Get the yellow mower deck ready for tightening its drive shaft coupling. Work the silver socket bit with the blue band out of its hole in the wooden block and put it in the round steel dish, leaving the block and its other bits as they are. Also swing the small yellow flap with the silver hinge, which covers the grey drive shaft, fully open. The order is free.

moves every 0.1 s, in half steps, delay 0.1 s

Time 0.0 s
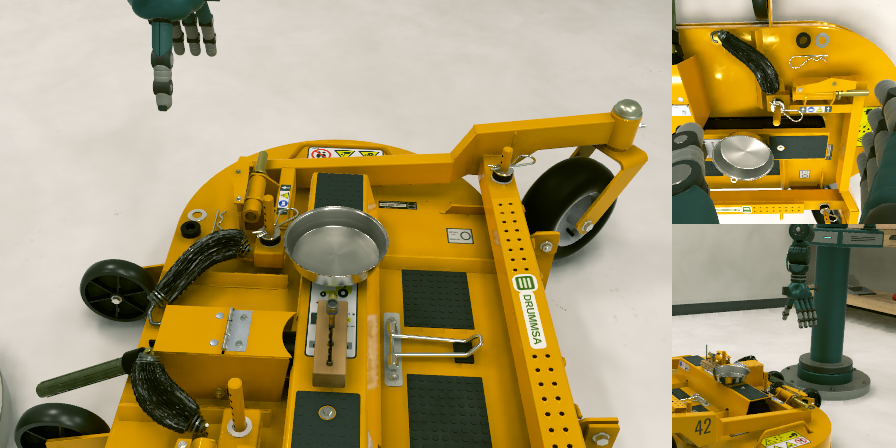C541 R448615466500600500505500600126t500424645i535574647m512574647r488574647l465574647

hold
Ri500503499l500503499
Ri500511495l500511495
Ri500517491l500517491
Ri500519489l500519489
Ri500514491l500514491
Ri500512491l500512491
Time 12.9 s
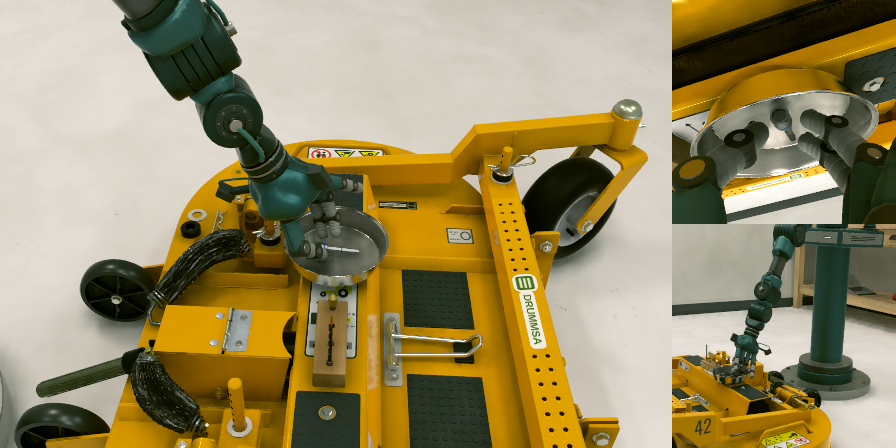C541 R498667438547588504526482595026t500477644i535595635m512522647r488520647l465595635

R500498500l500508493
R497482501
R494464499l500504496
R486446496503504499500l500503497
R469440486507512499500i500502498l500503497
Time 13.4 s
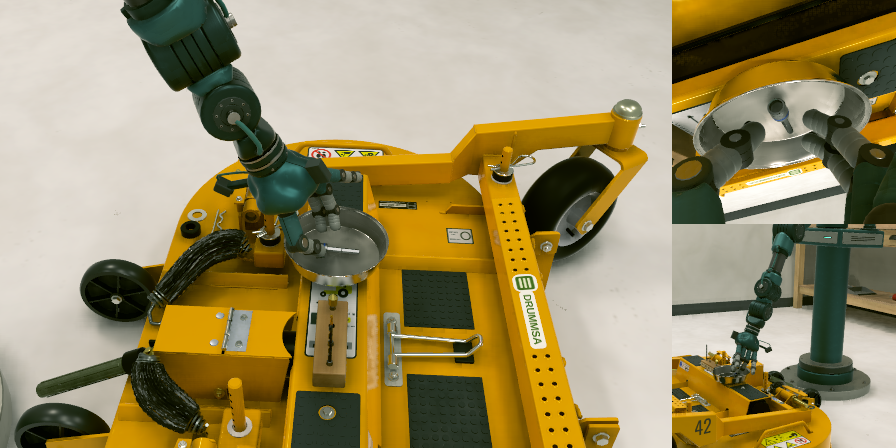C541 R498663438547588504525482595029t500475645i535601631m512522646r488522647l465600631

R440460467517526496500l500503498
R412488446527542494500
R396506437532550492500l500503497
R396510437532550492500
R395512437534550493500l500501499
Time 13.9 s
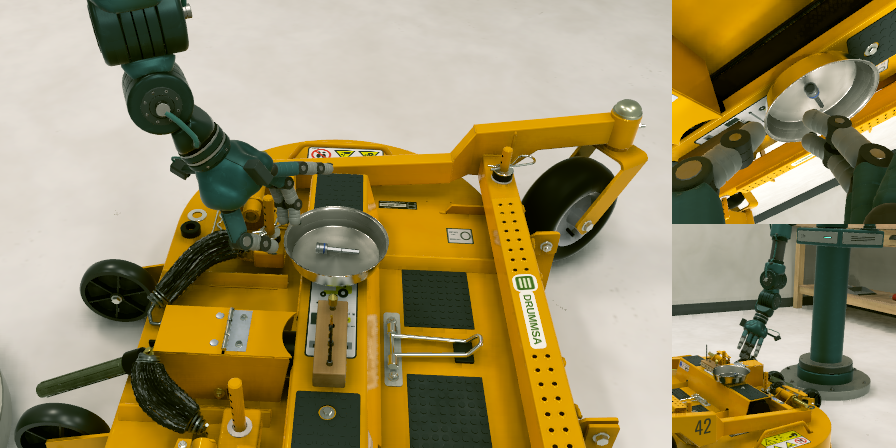C541 R480655428553585506549465580029t500475645i535601631m512523646r488522647l465602630

R395512437534550491500i500503497
R392514433534550491500
R397514436534548491500
R408526445534544491500
R426538455530538491500
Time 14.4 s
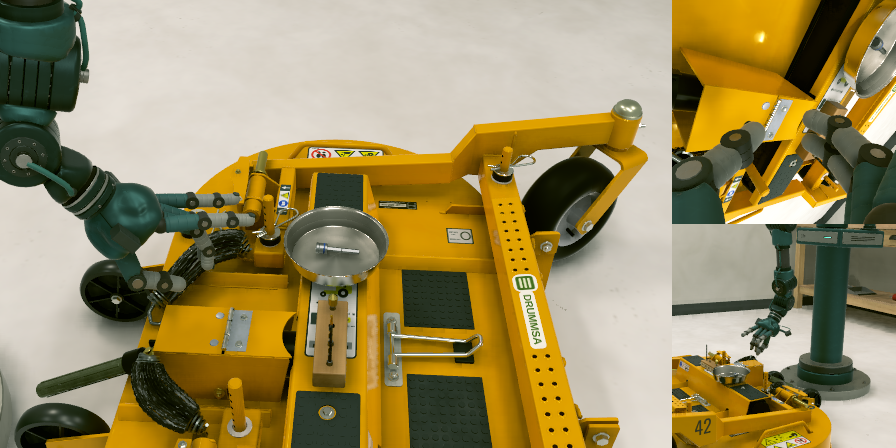C541 R453657411561579506572441536029t500475645i535601631m512523646r488522647l465603629

R456554470520528494500
R482562486513518495500
R498556495508512497500
R501544498505508498500
R502526501
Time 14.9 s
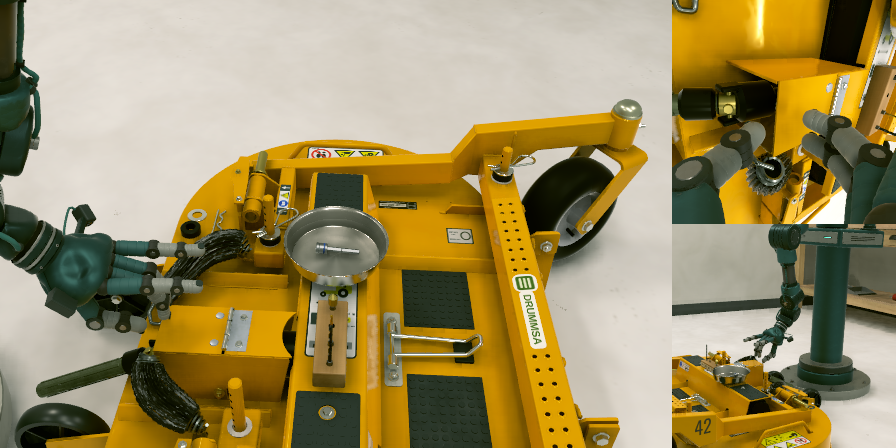C541 R443670404566575505574433507029t500475645i535601631m512523646r488522647l465603629

hold
R500500500
hold
R503500499
R512500498
R522500499
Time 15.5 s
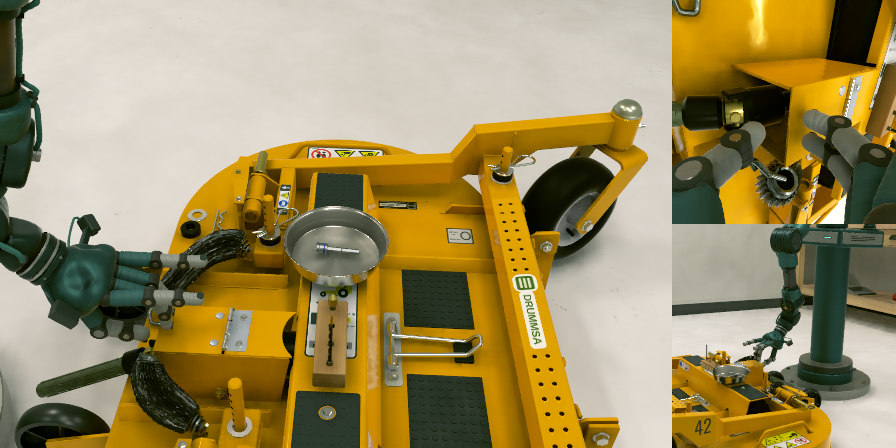C541 R443673404567574505574433505029t500475645i535601631m512523646r488522647l465603629

R530500500
R529498499502502501500
R520486498
R513472499500502500500
R514460502500504500500
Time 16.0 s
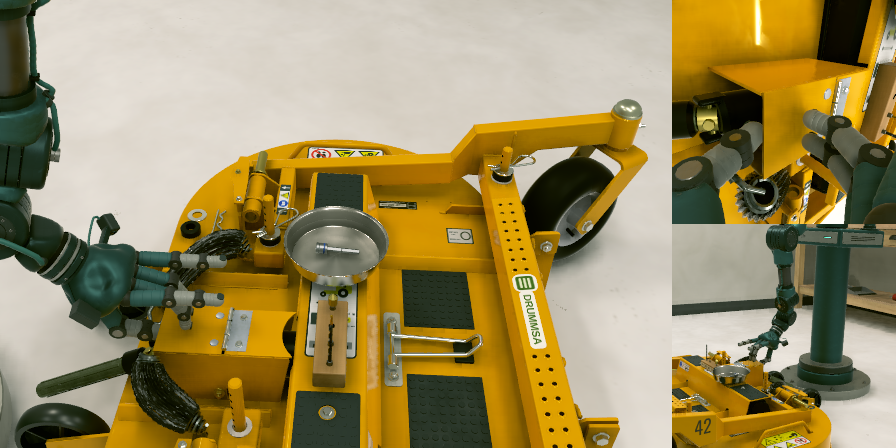C541 R449672403567574504574433504029t500475645i535601631m512523646r488522647l465603629

R517456505500504500500t500501500
R527454507500506500500
R535456509500506500500
R546464509498506499500t500502499
R551474509499506502500
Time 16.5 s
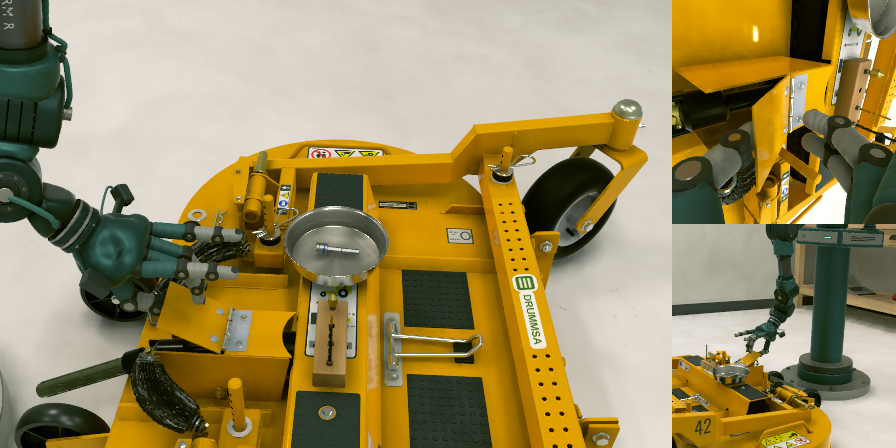C541 R455661405567574502574433501030t500474645i535601631m512523646r488522647l465603629

R551484509499506502500
R546492509499506502500
R543500508500506504500
R539502506500506509500t500501500
R534504502500504515500
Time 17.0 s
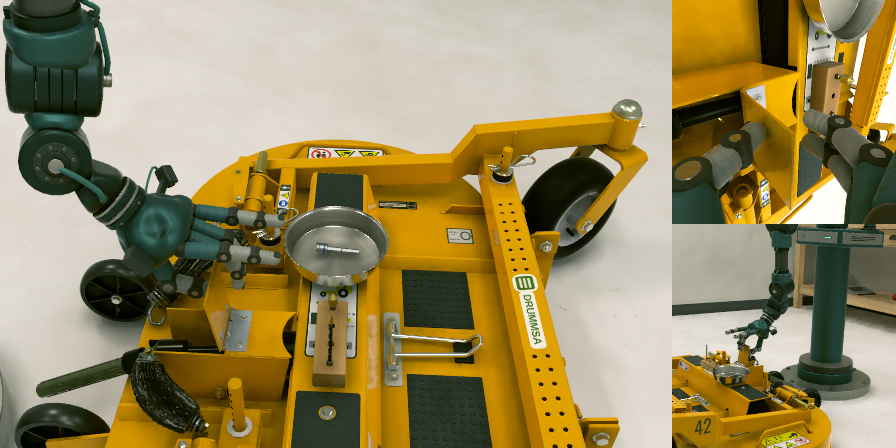C541 R468657407566576498575434497028t500476644i535601631m512523646r488522647l465603629

R529506499500502520500
R528506497501500527500
R525508498504500532500t500499500
R524510500504500537500
R522510501504500537500
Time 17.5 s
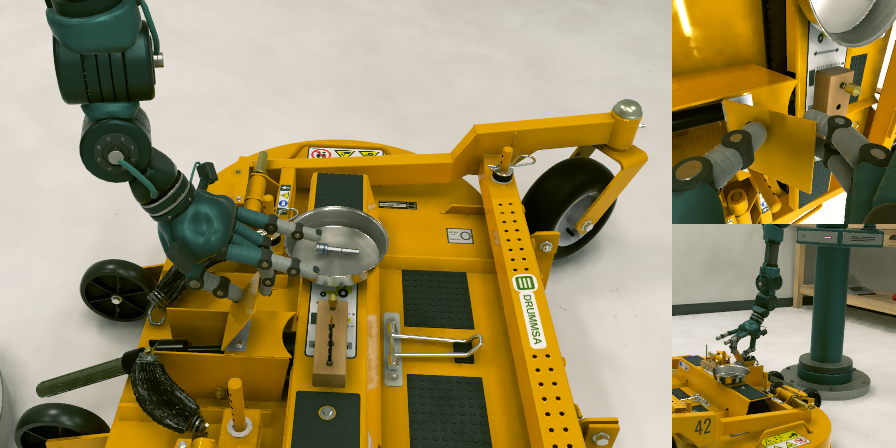C541 R475659407549587497587451495028t500476644i535601631m512523646r488523647l465603629

R520508498502500536500
R520510498503498534500
R518510499502500531500
R516508498502500529500
R518504499503500523500
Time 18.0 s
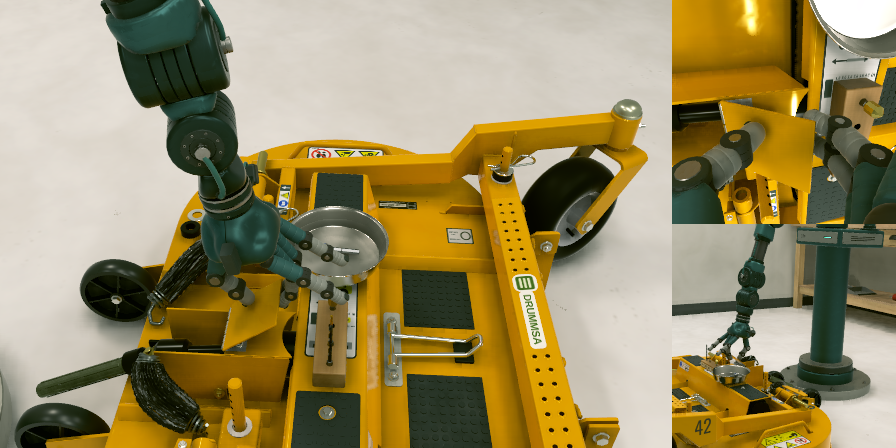C541 R480662407520598499598480495029t500475644i535601631m512523646r488523647l465603629

R519500497502500516500
R520494500
R520490500
R512494498
R504498500500500500500
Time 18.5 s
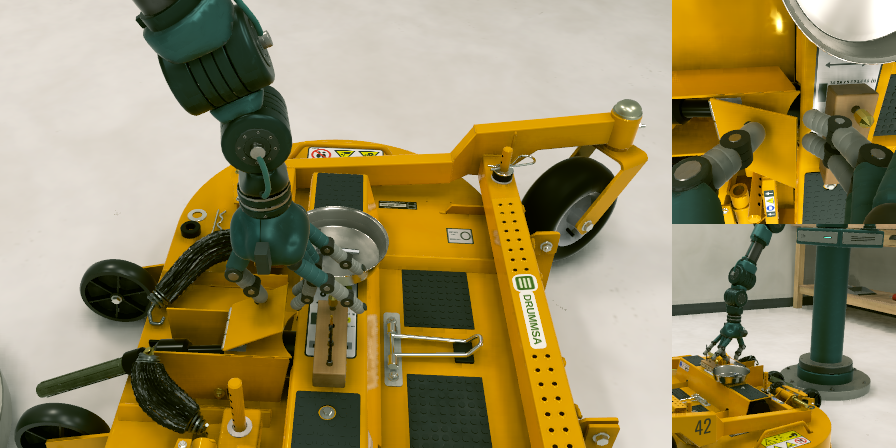C541 R485662407507600500600493495029t500475644i535601631m512523646r488523647l465603629

hold
R500500500
R500498500t500498500m500502500r500502500
R500486500499500497500t500494500m500506500r500506500
R498470499499500493500t500491500m500509500r500509500
R493450501500500489500t500489500m500511500r500511500
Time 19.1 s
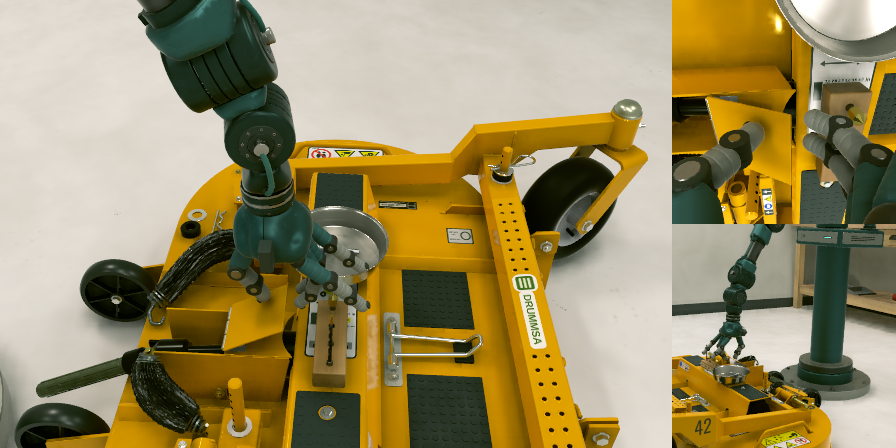C541 R486660407508600500600492495032t500474644i535601631m512524647r488524647l465603629

R482434501500500489500t500488500m500511500r500511500
R466424503500500491500
R453420503499500493500
R448422504499500493500
R452428501498500495500
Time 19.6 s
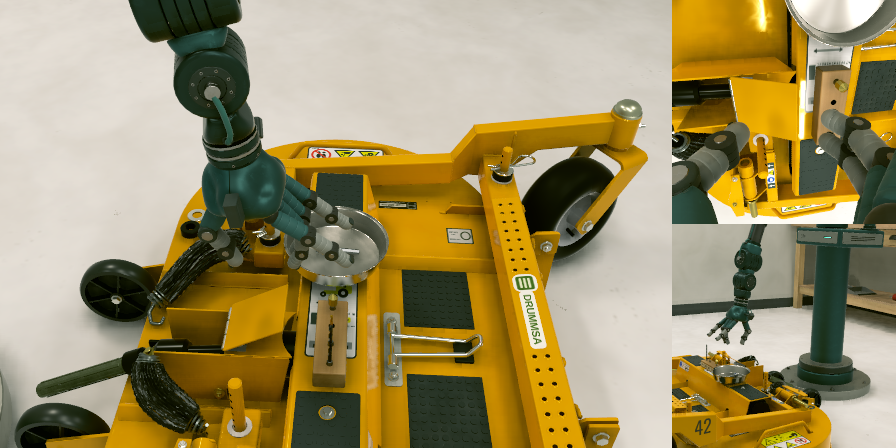C541 R479643407517599500598483495057t500462644i535601631m512537647r488537647l465603629

R462446501499500497500
R475466502501500498500
R488484502
hold
R500500500
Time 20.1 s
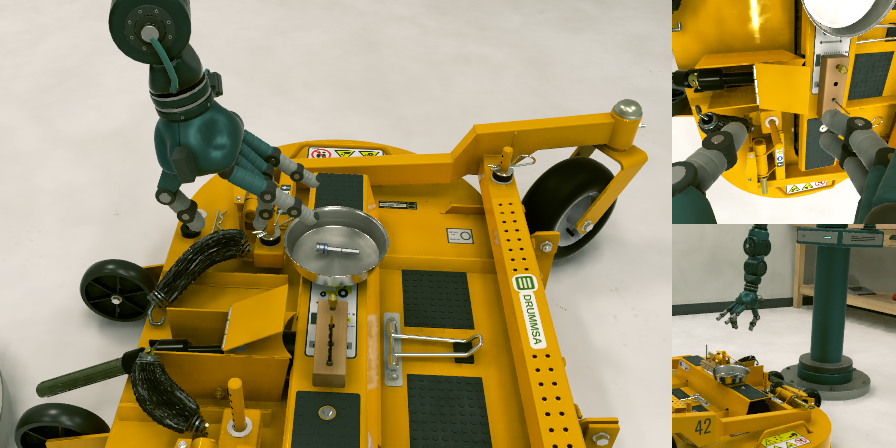C541 R471630408521598499598479495059t500460644i535601631m512538647r488538647l465603629

hold
R500500500
hold
hold
hold
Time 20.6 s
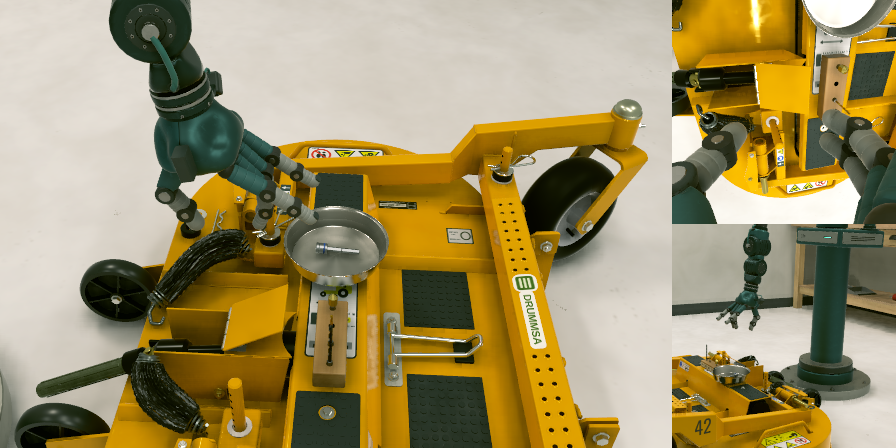C541 R471630408521598499598479495059t500460644i535601631m512538647r488538647l465603629

hold
hold
hold
hold
hold
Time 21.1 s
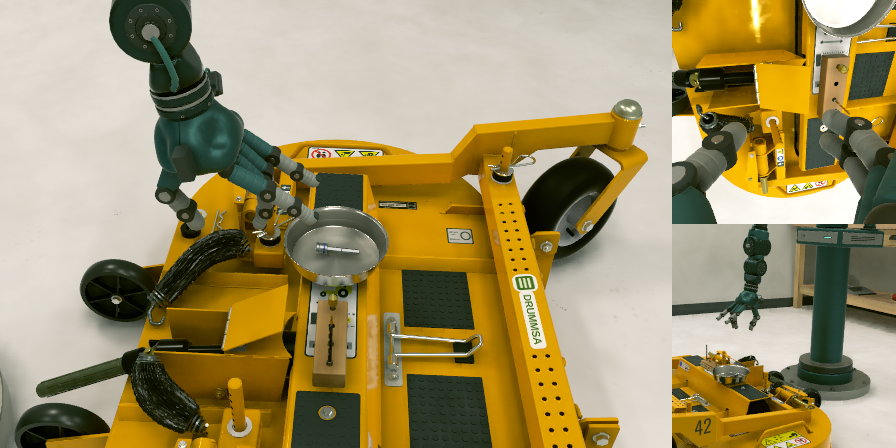C541 R471630408521598499598479495059t500460644i535601631m512538647r488538647l465603629

done
